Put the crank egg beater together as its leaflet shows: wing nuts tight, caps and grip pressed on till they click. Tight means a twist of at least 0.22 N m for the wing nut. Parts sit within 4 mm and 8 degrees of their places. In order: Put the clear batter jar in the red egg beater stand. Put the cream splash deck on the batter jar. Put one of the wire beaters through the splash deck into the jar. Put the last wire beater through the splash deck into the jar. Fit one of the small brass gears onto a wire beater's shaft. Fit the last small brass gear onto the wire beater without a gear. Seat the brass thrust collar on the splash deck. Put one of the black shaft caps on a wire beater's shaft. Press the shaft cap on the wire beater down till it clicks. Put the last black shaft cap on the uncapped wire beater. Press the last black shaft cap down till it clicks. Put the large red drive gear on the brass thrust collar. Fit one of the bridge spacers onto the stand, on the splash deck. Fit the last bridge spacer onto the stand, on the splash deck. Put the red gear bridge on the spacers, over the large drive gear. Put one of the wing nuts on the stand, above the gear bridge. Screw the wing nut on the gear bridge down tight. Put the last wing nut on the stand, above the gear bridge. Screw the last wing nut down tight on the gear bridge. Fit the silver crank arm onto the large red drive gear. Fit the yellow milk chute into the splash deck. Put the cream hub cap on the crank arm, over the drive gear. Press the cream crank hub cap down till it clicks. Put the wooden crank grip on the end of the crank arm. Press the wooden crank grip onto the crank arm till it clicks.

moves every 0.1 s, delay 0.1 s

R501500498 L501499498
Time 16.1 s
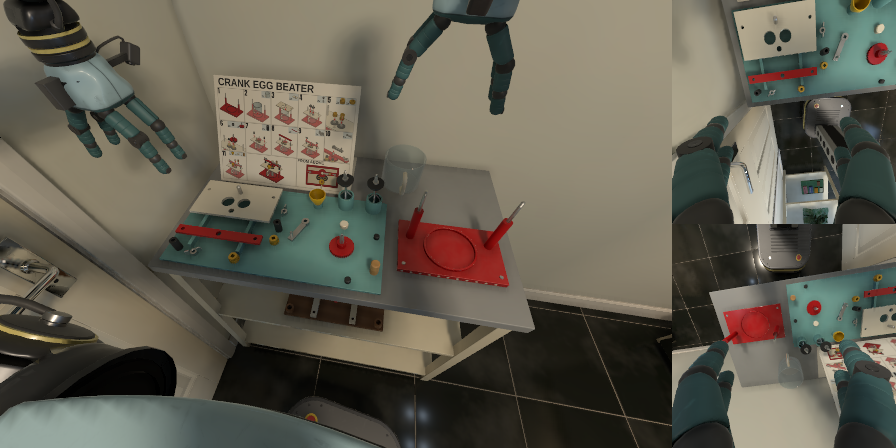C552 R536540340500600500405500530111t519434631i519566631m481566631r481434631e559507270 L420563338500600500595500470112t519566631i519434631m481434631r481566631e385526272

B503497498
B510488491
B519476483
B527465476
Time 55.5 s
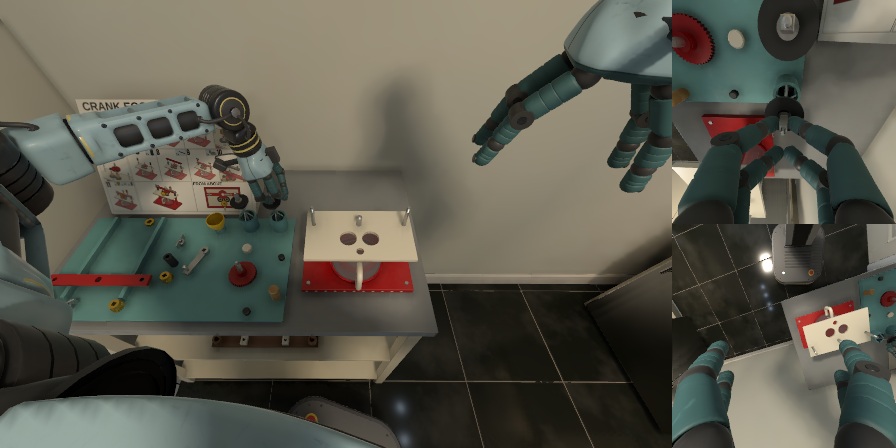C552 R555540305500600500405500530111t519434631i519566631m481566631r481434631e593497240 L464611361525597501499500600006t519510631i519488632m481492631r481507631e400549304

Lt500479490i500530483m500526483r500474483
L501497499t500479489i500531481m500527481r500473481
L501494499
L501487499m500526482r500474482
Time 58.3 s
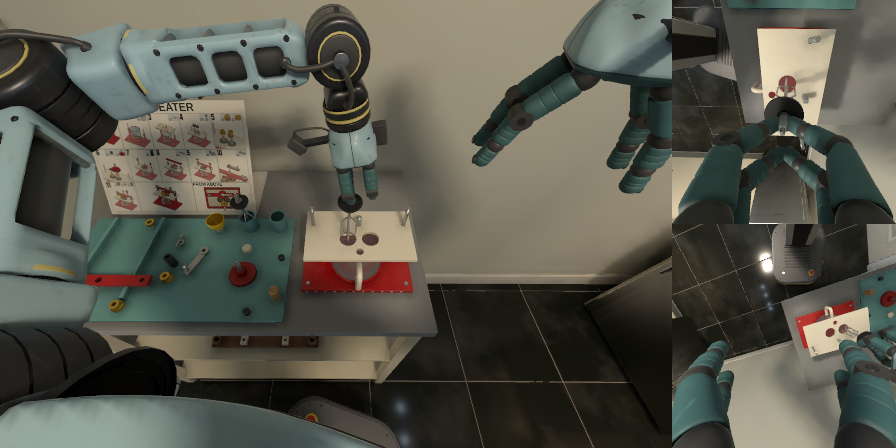C552 R555540305500600500405500530111t519434631i519566631m481566631r481434631e593497239 L511579331520598498500502600001t519508630i519490631m481495630r481505630e425531315

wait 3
L499500499
Li500531480
hold
hold
L500504500500501500500
L501507500500502500500
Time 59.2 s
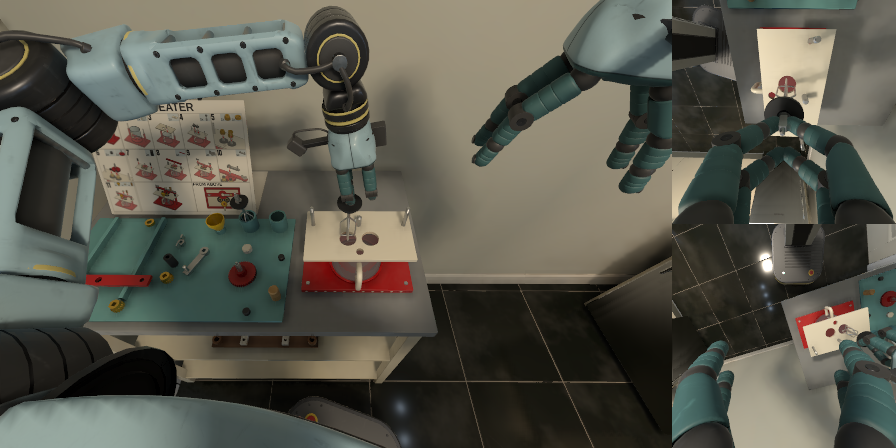C552 R555540305500600500405500530111t519434631i519566631m481566631r481434631e593497239 L510580331520598498500502600001t519508630i519490631m481495630r481505630e425532315

L501510500
L501511500
L500515500
L499520499e499505501
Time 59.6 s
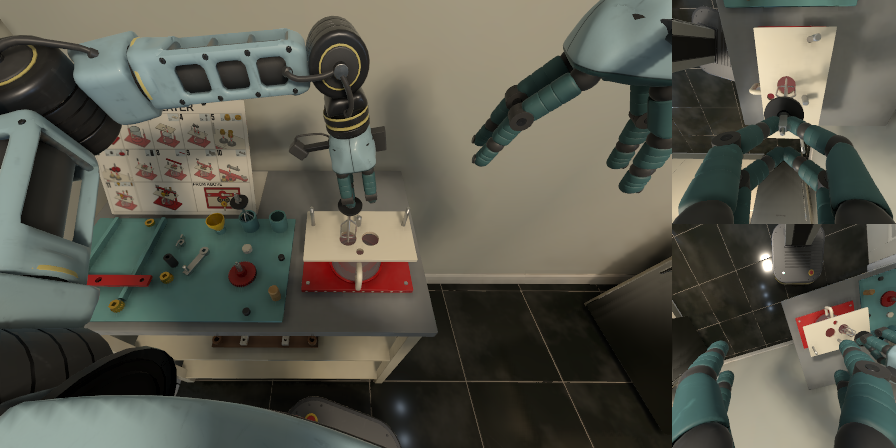C552 R555540305500600500405500530111t519434631i519566631m481566631r481434631e593497239 L511582331520598498502502600001t519508630i519490631m481495630r481505630e425533315

L499525499
L499527500
L500528500
L500528500
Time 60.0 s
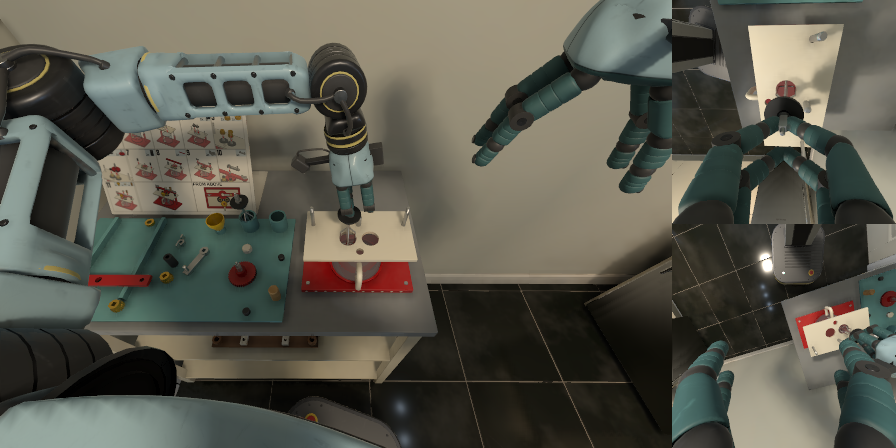C551 R555540305500600500405500530111t519434631i519566631m481566631r481434631e593497239 L511590332520598498502502600001t519508630i519490631m481495630r481505630e425535316

L500528499
L499527499
L499528499
L499527499
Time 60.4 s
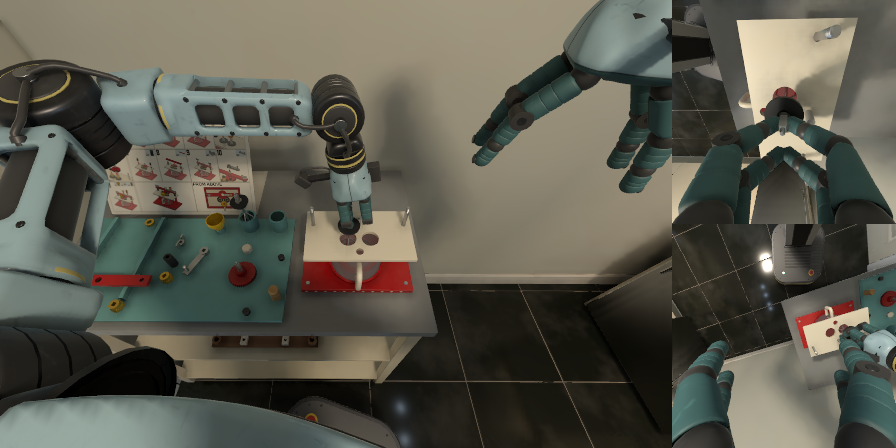C552 R555540305500600500405500530111t519434631i519566631m481566631r481434631e593497239 L511599332520598498502502600001t519508630i519490631m481495630r481505630e425538317

L500521499
L500515499
L500510499
L499507499
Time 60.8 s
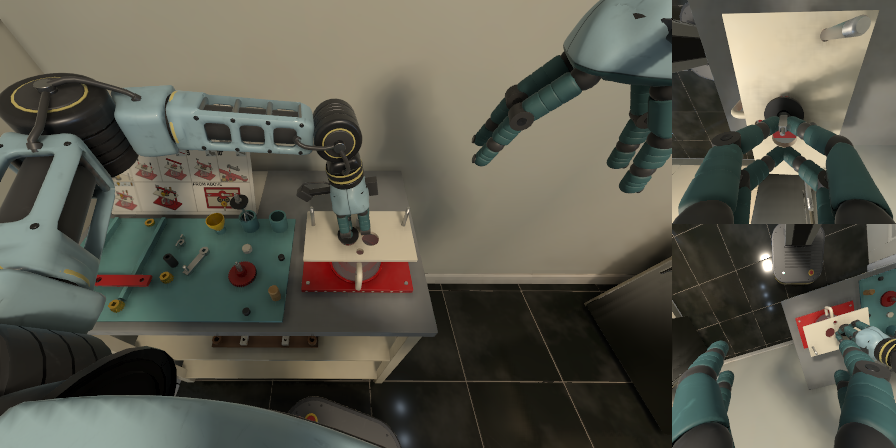C552 R555540305500600500405500530111t519434631i519566631m481566631r481434631e593497239 L511606332520598498502502600001t519508630i519490631m481495630r481505630e426542317

L499504499
hold
L500501499
hold
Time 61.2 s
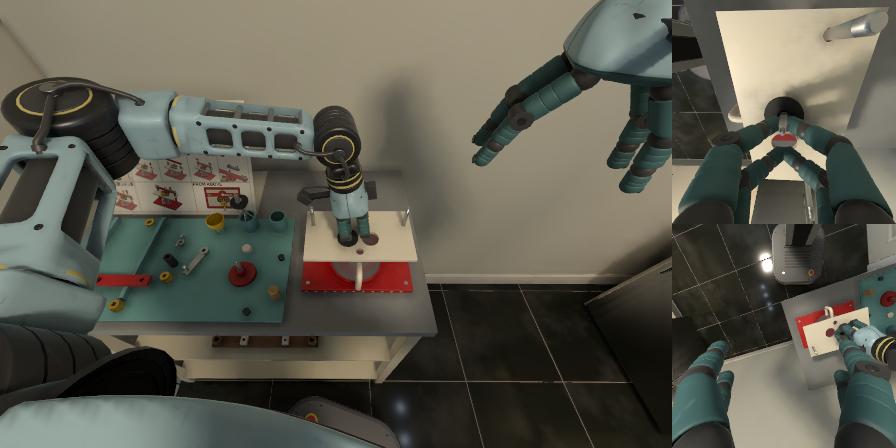C552 R555540305500600500405500530111t519434631i519566631m481566631r481434631e593497239 L510608332520598498502502600001t519508630i519490631m481495630r481505630e425542317

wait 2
Lt500485493i500525486m500520488r500480488
Lt500495498i500509496m500507496r500493496
Lt500501500i500499500m500499500r500501500
Lt500503500i500497500m500497500r500503500
Lt500505500i500495500m500495500r500505500
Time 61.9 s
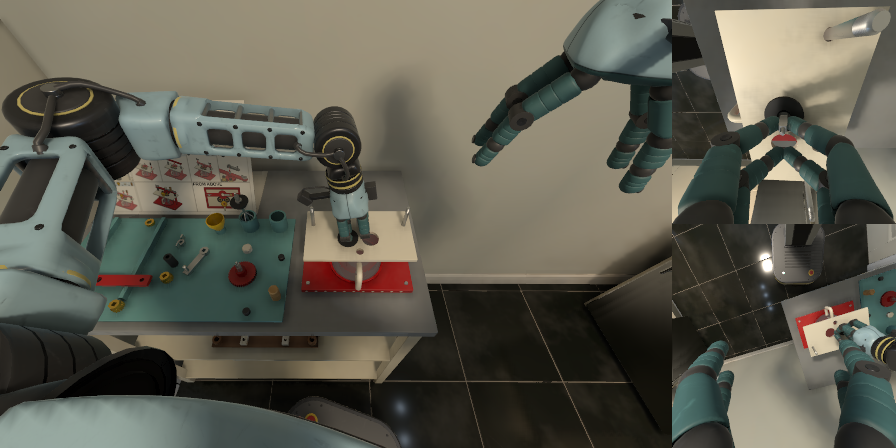C551 R555540305500600500405500530111t519434631i519566631m481566631r481434631e593497240 L511608332520598498502502600005t519510631i519489631m481493630r481506630e426542317

Lt500510500i500491500m500490501r500510501
Lm500490501r500510501
Lt500505500i500496500r500508501
hold
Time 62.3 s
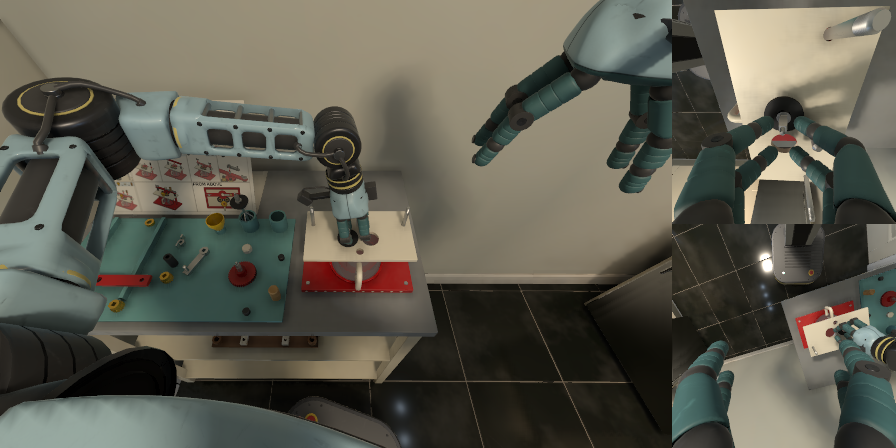C552 R555540305500600500405500530111t519434631i519566631m481566631r481434631e593497239 L511608332520598498502502600022t519519631i519481631m481484631r481515631e426542317

Lm500498500
Lr500501500
Lr500501500
L500497499
L500491499
L500481499
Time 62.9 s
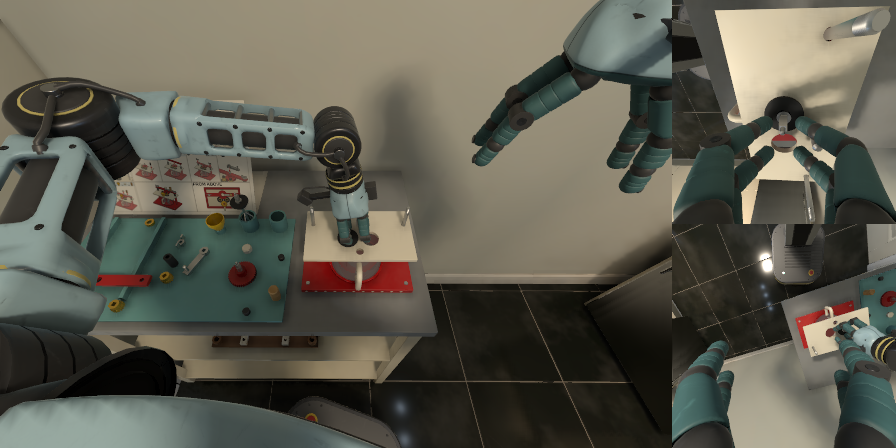C552 R555540305500600500405500530111t519434631i519566631m481566631r481434631e593497239 L511608332520598498502502600022t519519631i519481631m481481631r481519631e426542317

L499467499
L496456501
L480454507500500499500e483483491
L461459516
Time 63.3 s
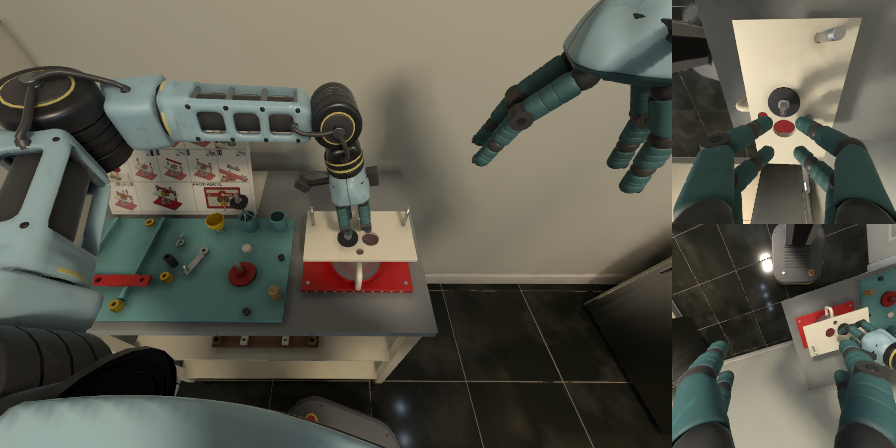C552 R555540305500600500405500530111t519434631i519566631m481566631r481434631e593497239 L510598332520598498502501600022t519519631i519481631m481481631r481519631e425539317

L443472524501500499500
L431484529501500499500
L425494532
L423499533500499499500
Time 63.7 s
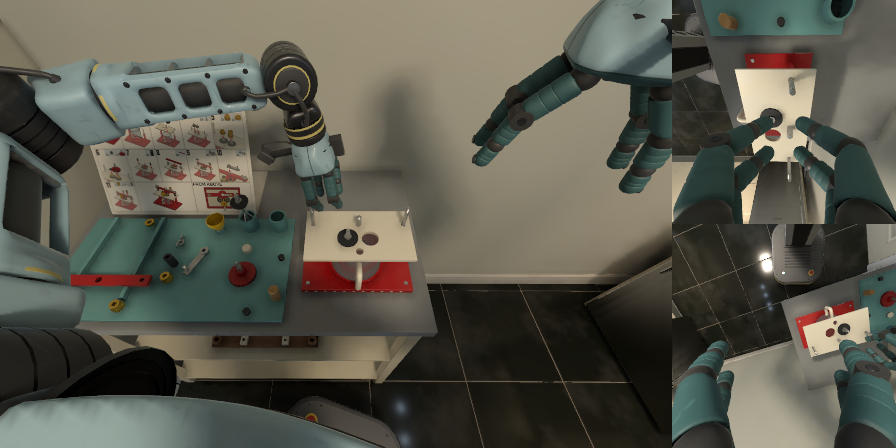C551 R555540305500600500405500530111t519434631i519566631m481566631r481434631e593497240 L493589340522598499502501600022t519519631i519481631m481481631r481519631e413537311

L422504533
L423509532500499499500
L424517531
L426523530
